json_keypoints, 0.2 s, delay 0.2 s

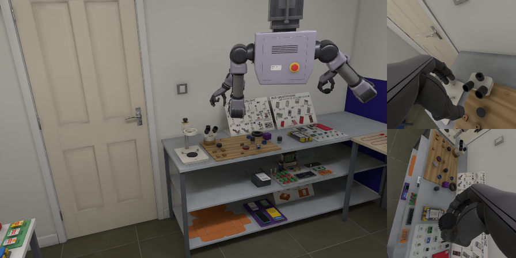R 460 -355 1212, 34 -25 -91, 10 97 -23, 33, tips 15 21 124, 22 69 125, 5 69 125, -12 43 55, -28 40 51. L 410 378 1123, 4 -3 -100, -11 -99 3, 58, tips 15 -11 124, 24 -84 125, 5 -84 125, -11 -40 67, -27 -37 59. Base. Camera -1581 172 1639, 93 19 -33, 18 -98 -5
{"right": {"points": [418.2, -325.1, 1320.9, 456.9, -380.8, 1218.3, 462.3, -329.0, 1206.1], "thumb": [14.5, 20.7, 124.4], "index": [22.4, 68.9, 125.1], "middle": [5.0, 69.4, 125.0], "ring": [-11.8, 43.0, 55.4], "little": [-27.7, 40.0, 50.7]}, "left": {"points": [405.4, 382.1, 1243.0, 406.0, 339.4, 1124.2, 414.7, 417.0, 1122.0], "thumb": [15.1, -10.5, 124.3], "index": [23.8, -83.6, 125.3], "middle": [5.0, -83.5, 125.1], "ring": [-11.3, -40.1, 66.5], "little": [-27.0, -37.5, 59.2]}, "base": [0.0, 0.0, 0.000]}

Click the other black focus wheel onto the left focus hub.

{"right": {"points": [418.3, -325.1, 1321.0, 457.7, -373.3, 1216.6, 461.5, -336.4, 1208.0], "thumb": [17.6, 51.8, 114.3], "index": [21.4, 54.9, 121.1], "middle": [5.0, 51.7, 117.3], "ring": [-11.6, 42.2, 55.9], "little": [-27.3, 39.3, 51.2]}, "left": {"points": [400.7, 379.1, 1120.3, 402.8, 340.9, 1000.1, 394.7, 418.5, 1000.6], "thumb": [15.0, -10.5, 124.3], "index": [24.3, -83.5, 125.3], "middle": [5.0, -83.4, 125.0], "ring": [-11.3, -39.9, 67.0], "little": [-27.3, -37.4, 59.3]}}
